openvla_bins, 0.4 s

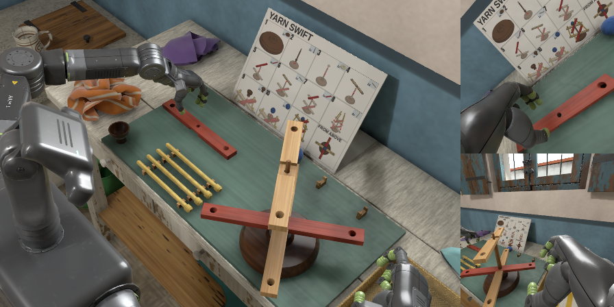R 226 206 903, -38 6 92, 59 -75 29, 33, tips 15 13 110, 15 80 110, 7 43 74, -10 40 66, -21 39 60. L -111 -134 1549, 0 69 72, -77 46 -44, 44, tips 15 -17 124, 24 -76 125, 6 -76 125, -10 -40 66, -21 -39 60. Base. Camera 1119, 0 -69 -72

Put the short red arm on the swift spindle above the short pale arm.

128 128 128 128 128 128 89 128 128 128 128 128 128 128 128 128 128 128 128 128 128 128 123 129 140 128 124 124 116 128 128 128 128 128 128 128 128 128 128 128 128 128 128 128 128 128 128
